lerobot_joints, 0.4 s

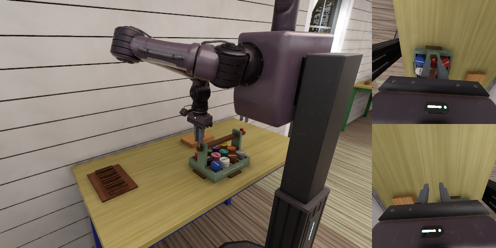R joints 108 66 -128 121 -68 -4 52, 374 -285 153, 0 1 -100, -100 0 0, 26. L joints 105 41 -118 141 -70 -7 96, 276 143 183, 0 0 -100, 100 0 0, 16. Torso joints 831. Base. Camera -340 669 575, 75 -55 -37, -60 -80 0
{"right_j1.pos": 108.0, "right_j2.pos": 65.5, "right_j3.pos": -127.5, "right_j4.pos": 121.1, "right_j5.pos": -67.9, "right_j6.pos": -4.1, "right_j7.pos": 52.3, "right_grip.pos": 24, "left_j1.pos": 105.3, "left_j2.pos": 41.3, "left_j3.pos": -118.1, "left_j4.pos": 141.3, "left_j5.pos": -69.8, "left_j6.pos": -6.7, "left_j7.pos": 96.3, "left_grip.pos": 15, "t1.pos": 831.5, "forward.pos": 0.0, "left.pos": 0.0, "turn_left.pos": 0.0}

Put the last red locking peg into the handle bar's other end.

{"right_j1.pos": 108.1, "right_j2.pos": 65.5, "right_j3.pos": -127.5, "right_j4.pos": 121.2, "right_j5.pos": -68.1, "right_j6.pos": -4.0, "right_j7.pos": 52.4, "right_grip.pos": 24, "left_j1.pos": 106.9, "left_j2.pos": 42.0, "left_j3.pos": -116.5, "left_j4.pos": 142.4, "left_j5.pos": -70.9, "left_j6.pos": -4.1, "left_j7.pos": 97.1, "left_grip.pos": 0, "t1.pos": 831.3, "forward.pos": -0.1, "left.pos": 0.0, "turn_left.pos": 0.0}
